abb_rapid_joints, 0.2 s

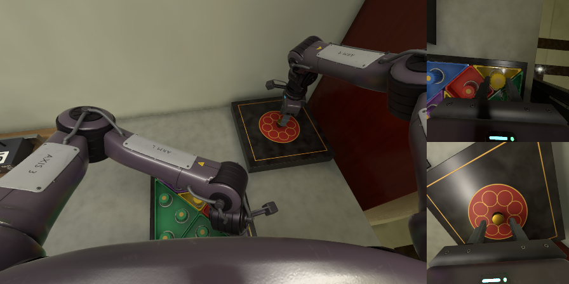R joints 91 25 -124 50 -64 21 42, 621 -293 906, 0 0 -100, 98 -20 0, 52. L joints 69 6 -105 116 -69 -33 112, 224 -90 886, 3 -25 -97, -99 -13 0, 35. Torso joints 802. Base. Camera 127 -4 1499, 54 -1 -84, -3 -100 0
T_ROB_R: MoveAbsJ [91.4,25.3,-124.1,50.5,-63.5,21.4,41.6], vmax, fine, tool0;
T_ROB_R: g_MoveTo 51.7;
T_ROB_L: MoveAbsJ [69.1,5.6,-105.1,115.9,-68.7,-32.8,111.5], vmax, fine, tool0;
T_ROB_L: g_MoveTo 34.7;
Set_torso [801.6];
Set_base [0.0,0.0,0.0];

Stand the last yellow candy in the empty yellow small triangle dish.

T_ROB_R: MoveAbsJ [91.5,25.6,-123.9,51.2,-63.6,21.1,41.9], vmax, fine, tool0;
T_ROB_L: MoveAbsJ [69.2,6.0,-105.1,116.0,-68.6,-32.7,111.3], vmax, fine, tool0;
T_ROB_L: g_MoveTo 31.8;
